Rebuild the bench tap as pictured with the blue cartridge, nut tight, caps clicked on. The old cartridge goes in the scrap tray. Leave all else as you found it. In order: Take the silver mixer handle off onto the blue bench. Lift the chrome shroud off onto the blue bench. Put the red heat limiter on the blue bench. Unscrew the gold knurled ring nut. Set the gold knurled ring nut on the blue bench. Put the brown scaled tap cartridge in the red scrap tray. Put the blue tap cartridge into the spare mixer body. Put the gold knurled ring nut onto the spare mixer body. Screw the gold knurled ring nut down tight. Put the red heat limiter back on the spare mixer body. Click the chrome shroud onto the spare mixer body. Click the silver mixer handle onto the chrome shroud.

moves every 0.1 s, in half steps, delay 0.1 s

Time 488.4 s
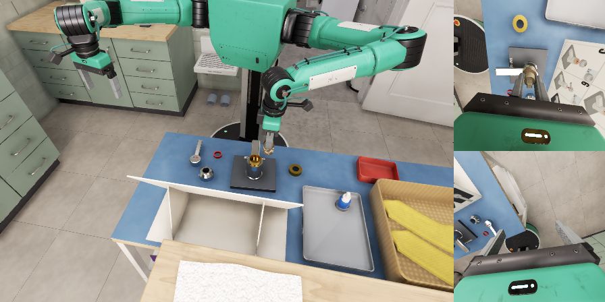C547 R400618426500600500410500544110e384587515 L535647397499600499477499403022e623584427

L609510503e582526549
L608512505501498499500e577528552
L609512506
L609512506
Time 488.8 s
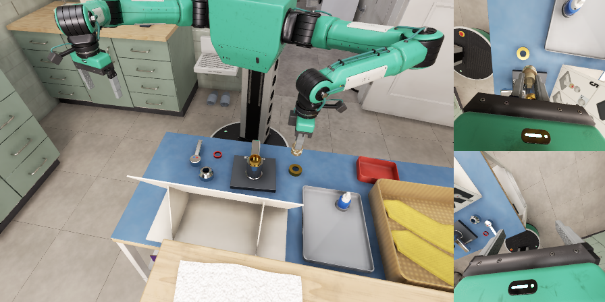C547 R400618426500600500410500544110e384587515 L558650397499600500478500402022e642589438

L609512506500498500500
L608514505
L608514505
L608512505500498497500
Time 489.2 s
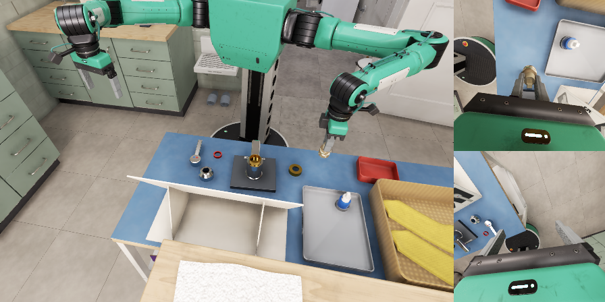C547 R400618426500600500410500544110e384587515 L582653397499600500479500402022e658598453

L608512505
L608514505501498499500
L608516505
L604520507
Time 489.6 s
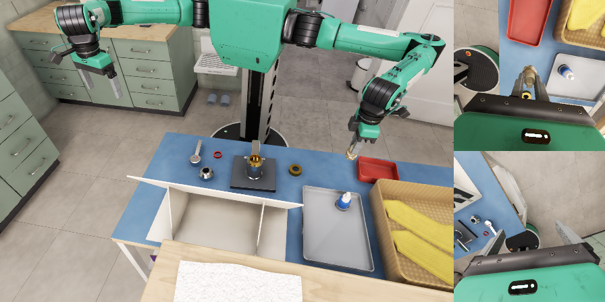C547 R400618426500600500410500544110e384587515 L606656397499600500480500402022e668606467

L595524507499498499500e520530553
L573526506e512524535
L546524503
L523518501
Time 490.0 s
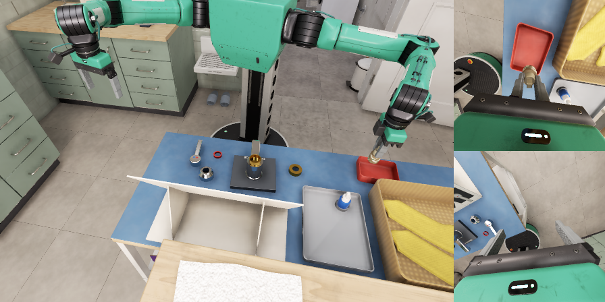C547 R401618426500600500410500544110e384587515 L626662398499600500481500402022e673612479

L509512502
L503506503
hold
hold
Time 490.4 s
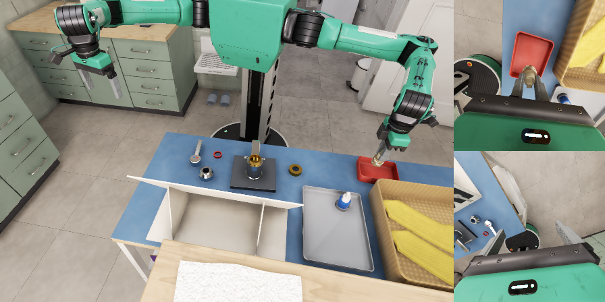C547 R400618426500600500410500544110e384587515 L629665398500600500481500402022e673613480

hold
hold
hold
L497498503
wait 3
